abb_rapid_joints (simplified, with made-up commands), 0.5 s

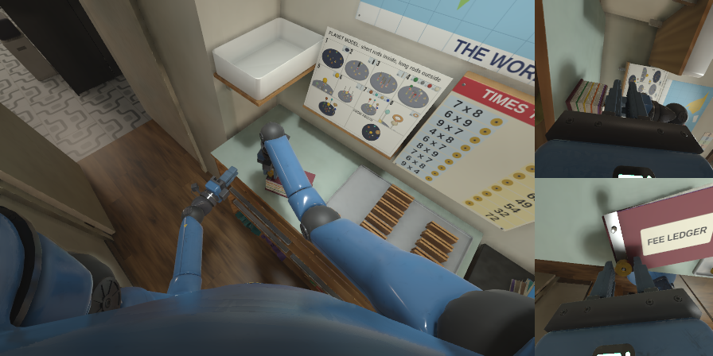R joints -26 35 62 0 -97 -132, 580 31 115, 0 0 -100, -37 -93 0, 35. L joints 14 -7 85 -77 45 -18, 556 178 140, 87 -49 0, 0 1 100, 13. Torso joints 746. Base. Camera 99 6 857, 52 4 -85, 8 -100 0
T_ROB_R: MoveAbsJ [-26.3,35.1,62.1,0.0,-97.4,-132.3], v10, fine, tool0;
T_ROB_R: g_MoveTo 34.9;
T_ROB_L: MoveAbsJ [14.3,-7.5,84.7,-76.7,45.3,-17.9], v10, fine, tool0;
T_ROB_L: g_MoveTo 13.4;
Set_torso [746.4];
Set_base [0.0,0.0,0.0];

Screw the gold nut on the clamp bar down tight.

T_ROB_R: MoveAbsJ [-26.3,35.1,62.0,0.0,-97.4,-127.5], v10, fine, tool0;
T_ROB_R: g_MoveTo 0.0;
Set_base [0.0,0.1,0.0];
